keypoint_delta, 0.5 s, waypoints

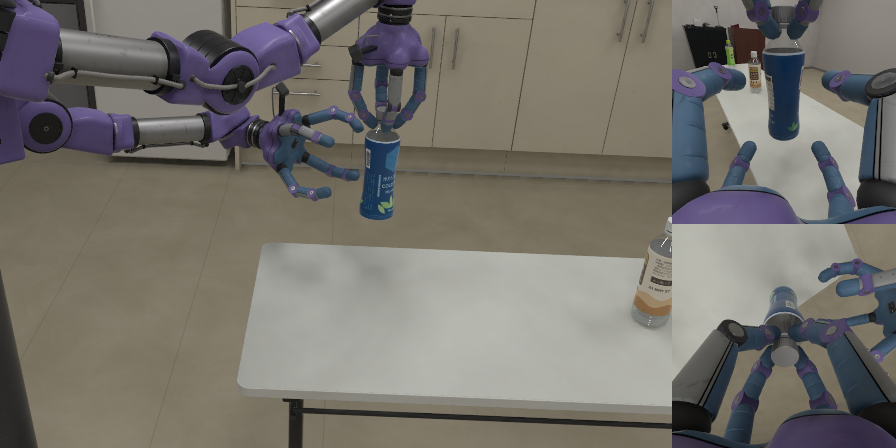R 112 568 1353, -2 100 -4, -13 4 99, 21, tips 0 -19 179, 21 0 179, 0 22 179, -20 0 179. L 33 673 1398, 83 -1 -55, -37 -75 -55, 124, tips 0 72 179, 72 0 179, 0 -72 179, -72 0 179. Camera 883, 2 51 86, 100 -4 0

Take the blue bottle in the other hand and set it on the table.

R500500500498500514502499486t500514492i480500488m501478488r520501489 L561501460502505507496489493t500495500i495500500m500505500r505500500
